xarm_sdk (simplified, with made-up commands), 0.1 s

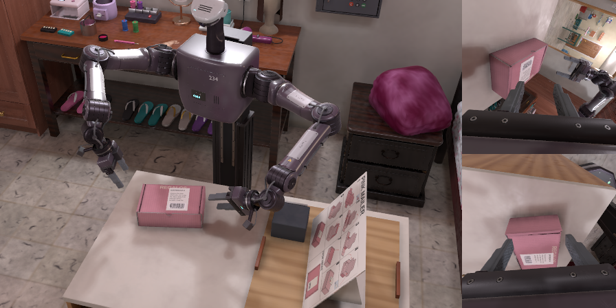R 549 -130 162, -15 34 -93, -92 -40 0, 86. L 537 241 178, 3 -92 -39, 35 -36 87, 48. Base. Camera 1705 836 1450, -70 -33 -63, -43 90 1
right.set_servo_cartesian([549.4, -130.1, 161.9, -179.8, 22.0, -66.2])
right.set_gripper_position(664)
left.set_servo_cartesian([537.2, 240.8, 178.4, 114.4, 17.8, 10.0])
left.set_gripper_position(369)
base.move(0.0, 0.0, 0.0)

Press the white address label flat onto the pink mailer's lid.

right.set_servo_cartesian([548.8, -127.9, 161.5, -180.0, 21.7, -66.3])
left.set_servo_cartesian([537.2, 242.4, 177.9, 114.3, 17.8, 10.0])
